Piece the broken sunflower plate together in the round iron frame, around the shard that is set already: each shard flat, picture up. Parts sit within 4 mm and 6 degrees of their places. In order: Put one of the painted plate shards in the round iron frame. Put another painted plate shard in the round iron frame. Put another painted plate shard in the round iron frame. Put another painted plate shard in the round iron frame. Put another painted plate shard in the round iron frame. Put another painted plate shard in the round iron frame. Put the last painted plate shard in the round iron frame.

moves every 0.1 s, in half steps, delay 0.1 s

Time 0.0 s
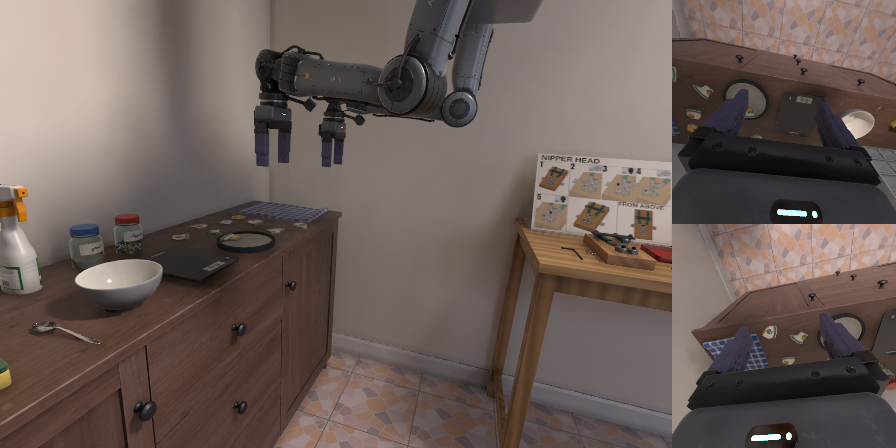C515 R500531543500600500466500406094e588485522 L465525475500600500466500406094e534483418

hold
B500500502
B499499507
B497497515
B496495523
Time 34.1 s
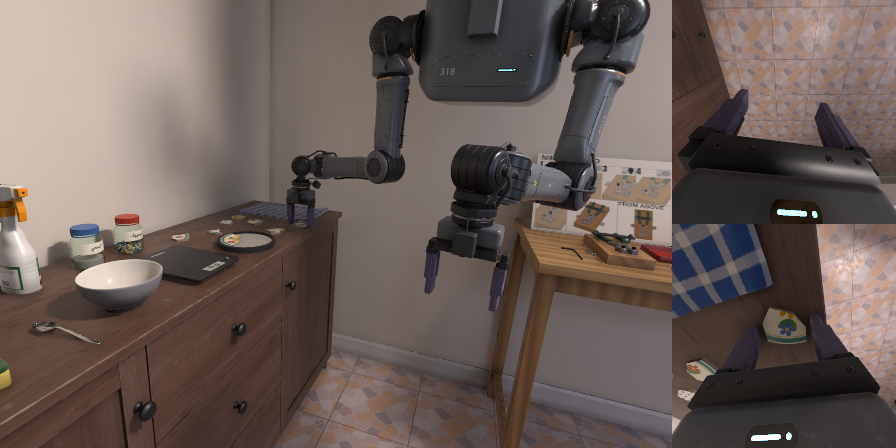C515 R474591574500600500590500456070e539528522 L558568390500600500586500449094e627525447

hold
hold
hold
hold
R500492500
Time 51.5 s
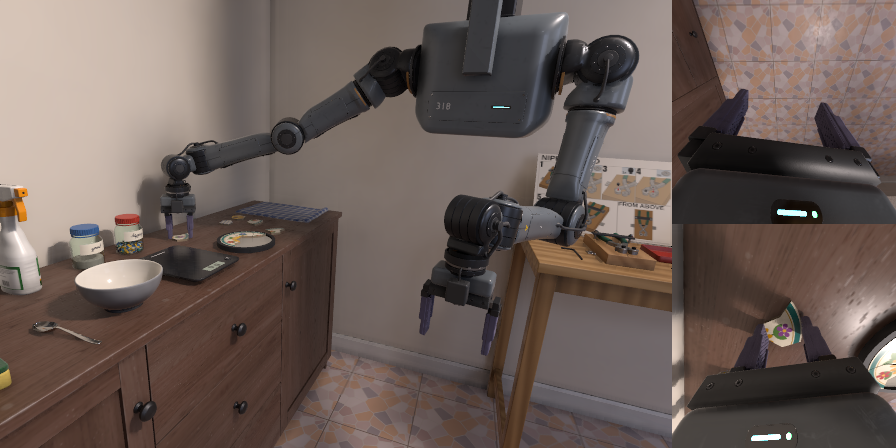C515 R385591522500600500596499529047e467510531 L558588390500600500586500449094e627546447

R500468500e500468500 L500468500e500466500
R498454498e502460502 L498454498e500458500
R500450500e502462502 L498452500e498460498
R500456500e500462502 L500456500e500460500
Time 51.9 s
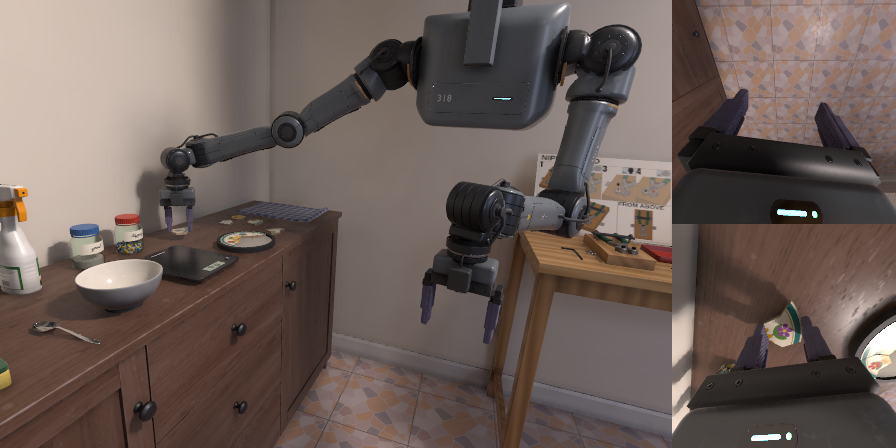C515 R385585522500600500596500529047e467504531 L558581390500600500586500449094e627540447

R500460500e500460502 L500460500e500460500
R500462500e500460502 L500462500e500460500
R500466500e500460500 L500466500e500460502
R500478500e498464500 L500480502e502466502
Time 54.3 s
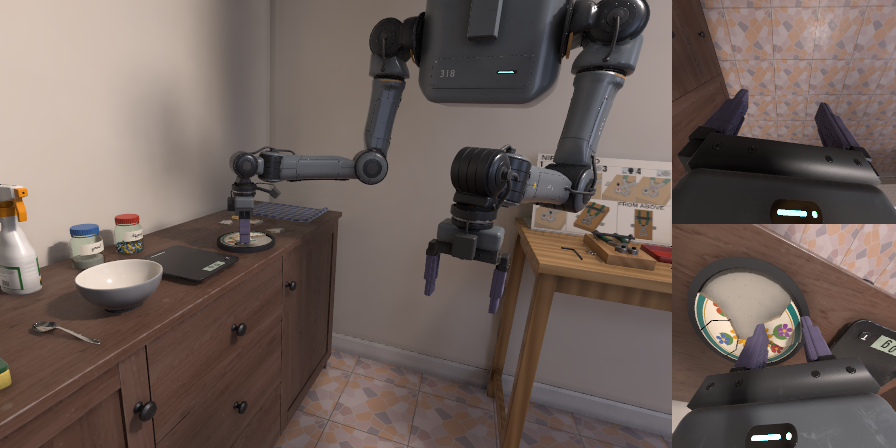C515 R440585504500600500521500402047e528528520 L558569390500600500586500449094e627527447

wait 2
R502502500
R502504500
R502506500500502500500
R502506500
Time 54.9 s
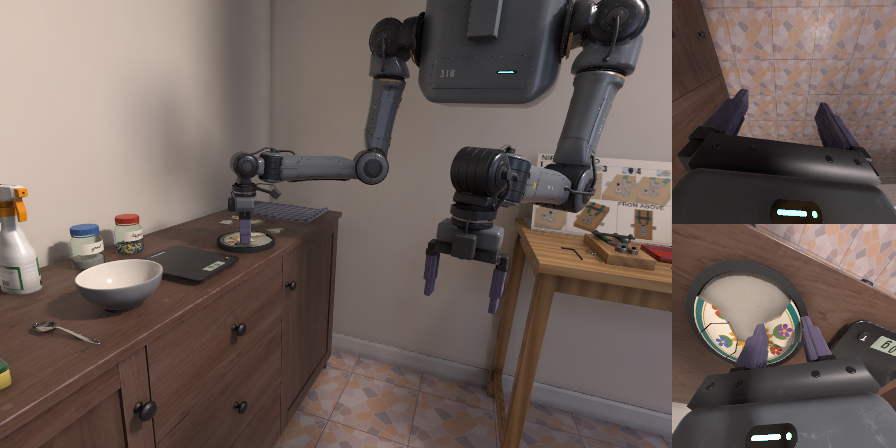C515 R440585504501600500521500402047e528528520 L558569390500600500586500449094e627527447

R500506500
R500508498
R500506498
R500504498498502500500
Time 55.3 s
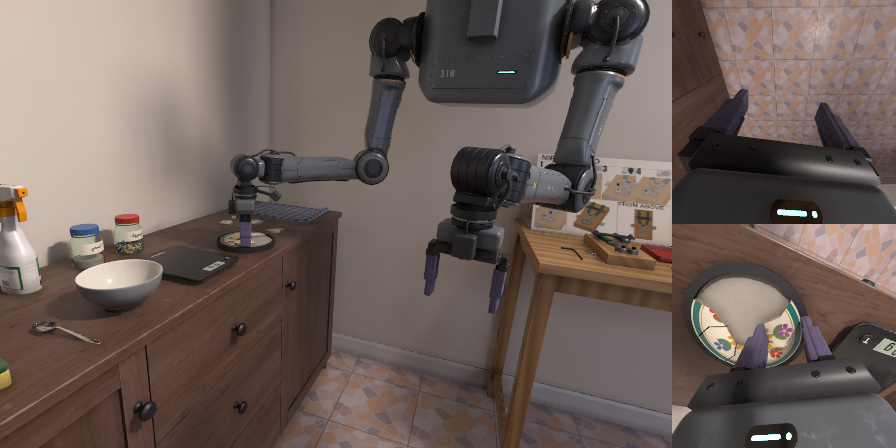C515 R441587504501600500520500402047e528529520 L558569390500600500586500449094e627527447

R500502498498504500500
R499502496500504500500
hold
R500500498500502500500
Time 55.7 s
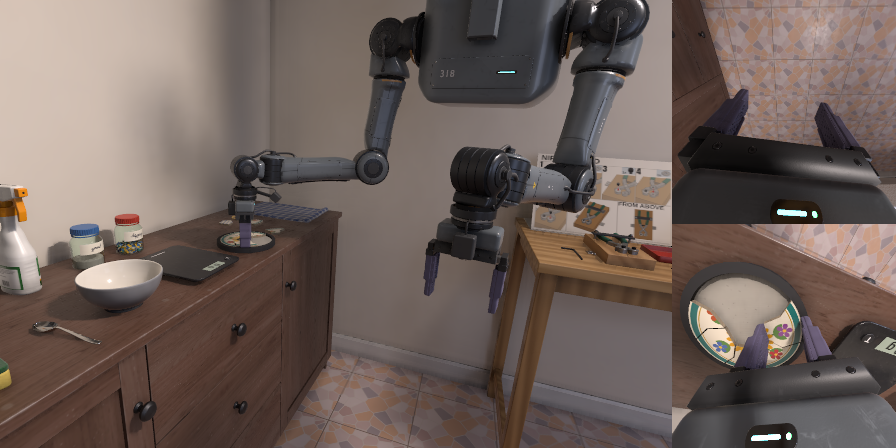C515 R440588504500600500518500402047e528528520 L558569390500600500586500449094e627527447

hold
hold
R502500498500500500516
hold
hold
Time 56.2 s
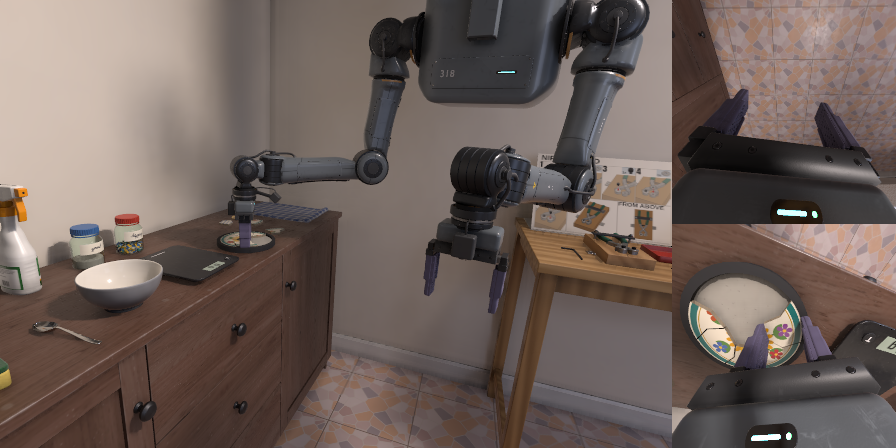C515 R440588504500600500517500401047e528529521 L558569390500600500586500449094e627527447

hold
hold
hold
hold
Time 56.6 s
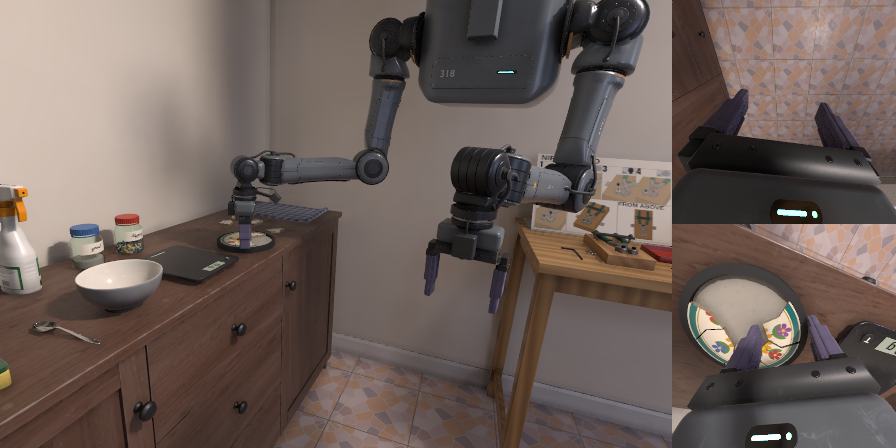C515 R440588503500600500517500401063e528529520 L558569390500600500586500449094e627527447

R499494504500498500500
R497488515500494500500
R492482549500480500500
R487478586500464500500
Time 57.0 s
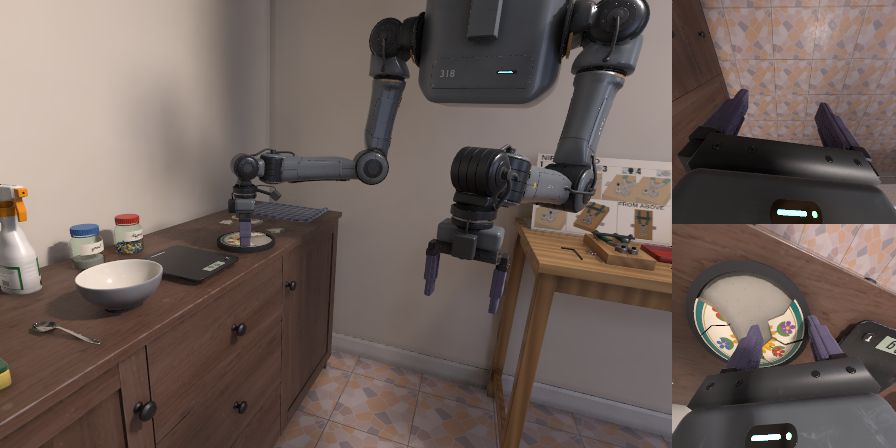C515 R440586505500600500519500402063e528529520 L558569390500600500586500449094e627527447

R481482616500452500500
R478488635500442500500
R478494643500438500500
R479500647502438500500
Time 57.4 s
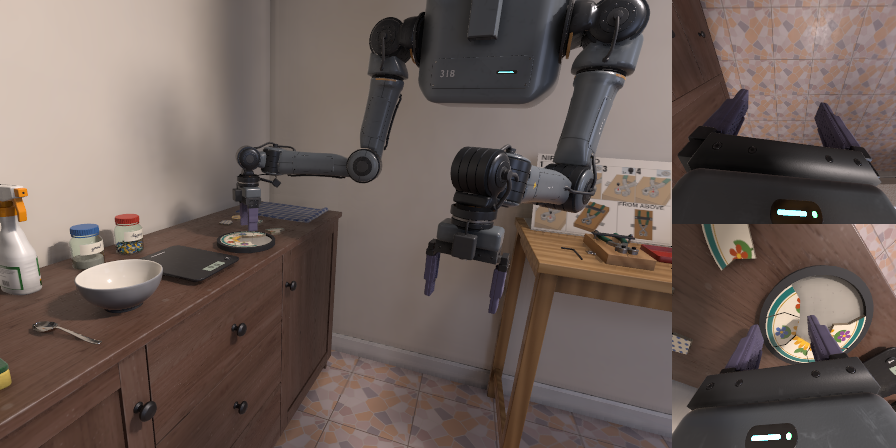C515 R436582533500600499558500418063e524528520 L558569390500600500586500449094e627527447

R480508641502440500500
R480512633500444500500
R483512616500452500500
R485512595502460500500
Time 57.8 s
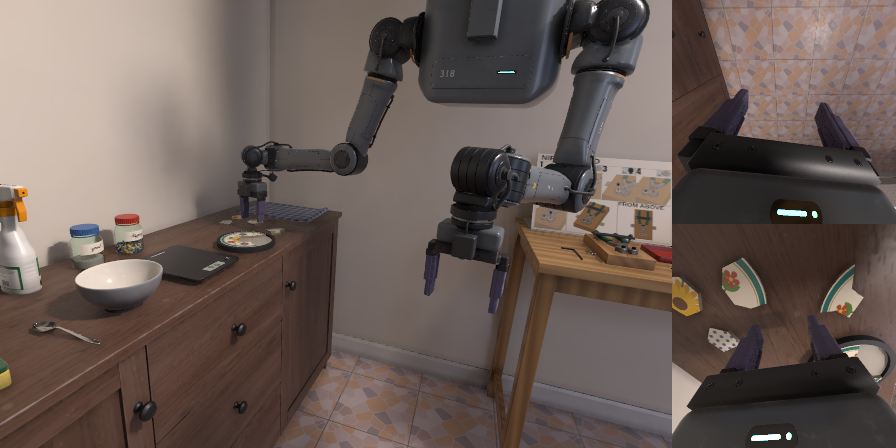C515 R432585564500600499587499451063e513525532 L558569390500600500586500449094e627527447

R490512569502470502500
R495508546500480502500
R499506525500490500500
R498502511
